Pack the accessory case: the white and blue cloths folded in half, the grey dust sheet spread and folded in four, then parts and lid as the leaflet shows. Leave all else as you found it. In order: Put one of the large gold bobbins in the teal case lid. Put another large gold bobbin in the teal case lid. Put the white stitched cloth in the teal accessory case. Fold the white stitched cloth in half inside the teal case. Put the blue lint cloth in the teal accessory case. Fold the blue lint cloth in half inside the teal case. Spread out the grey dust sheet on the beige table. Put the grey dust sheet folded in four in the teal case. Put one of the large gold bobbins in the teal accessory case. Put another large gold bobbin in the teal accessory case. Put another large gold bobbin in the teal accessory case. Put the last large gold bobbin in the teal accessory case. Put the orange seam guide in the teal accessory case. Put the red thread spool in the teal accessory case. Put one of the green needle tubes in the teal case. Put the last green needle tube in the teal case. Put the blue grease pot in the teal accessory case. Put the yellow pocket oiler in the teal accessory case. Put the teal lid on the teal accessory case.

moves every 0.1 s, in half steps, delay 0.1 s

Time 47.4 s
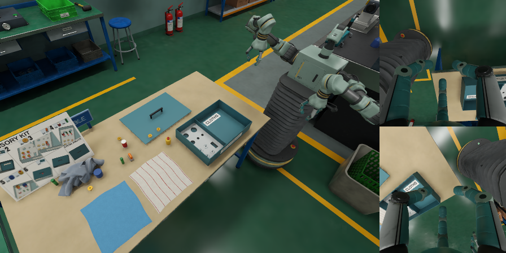C550 R616671539500600500593500463050t500467647i529517647m471517647e621640603 L686701448500600500464500407044t500530646i526485647m474485646e746666421

B502537439
B502541435
B503545430
B503548425
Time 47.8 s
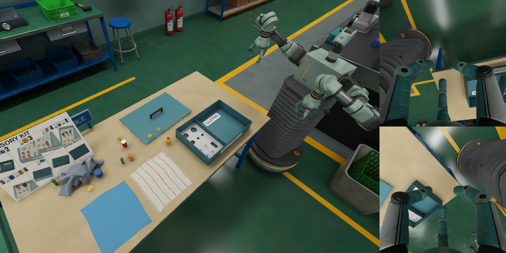C550 R623671548500600499585500448050t500467647i529517647m471517647e639640610 L676701446500600499449500414044t500530646i526485647m474485646e732666410

B503550421
B504552418
B505553415
B505555412
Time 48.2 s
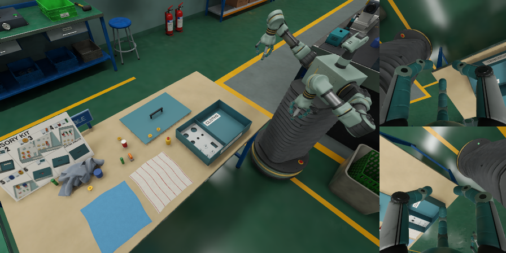C550 R635671557500600500572500431050t500467647i529517647m471517647e664640615 L665701446500600499431500427044t500530646i526485647m474485646e710666399

B504556411
B504557410
B505557409
B505557409
